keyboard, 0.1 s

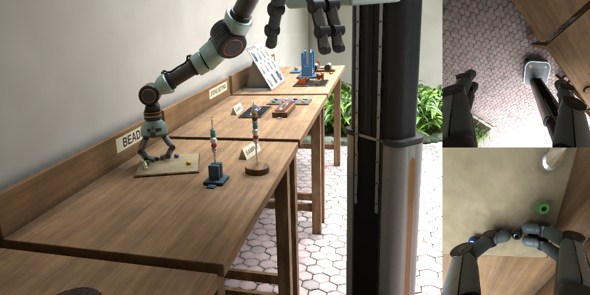R -254 494 1572, 0 100 0, -99 0 -13, 16, tips 0 -17 130, 12 16 131, -12 16 130. L 109 53 705, 0 100 0, -44 0 90, 126, tips 0 75 145, 12 -74 147, -12 -74 147. Base. Camera 501, -2 28 96, 100 7 0

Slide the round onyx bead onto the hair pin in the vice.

R> x6 thumb 0 1 0 index 0 -3 0 middle 0 -3 0
